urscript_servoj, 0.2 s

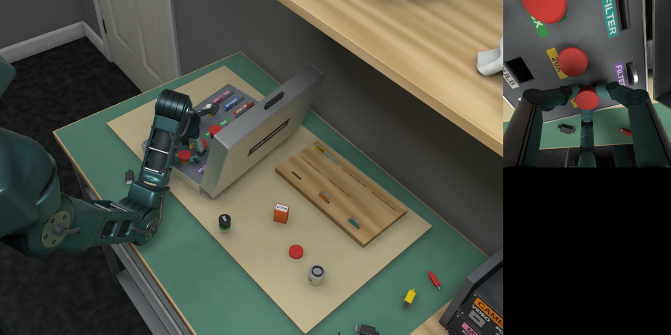R joints -30 32 111 18 -105 163, 464 255 924, 1 0 -100, -54 -84 -1, 26, tips 0 -21 151, 18 11 151, -19 11 151. Torso joints 604. Base. Camera 92 -593 1900, 38 55 -75, 83 -55 1
servoj([-0.5155, 0.5558, 1.9298, 0.3109, -1.8254, 2.8427])
rq_move(210)
set_thumb([0.000, -0.021, 0.151])
set_index([0.018, 0.011, 0.151])
set_middle([-0.019, 0.011, 0.151])
set_torso([0.604])
set_base([0.000, 0.000, 0.0000])

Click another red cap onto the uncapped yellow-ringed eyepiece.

servoj([-0.5154, 0.5693, 1.9442, 0.3143, -1.8595, 2.8526])
set_thumb([0.000, -0.022, 0.151])
set_index([0.019, 0.011, 0.151])
set_middle([-0.020, 0.011, 0.151])
set_base([0.000, 0.000, 0.0002])
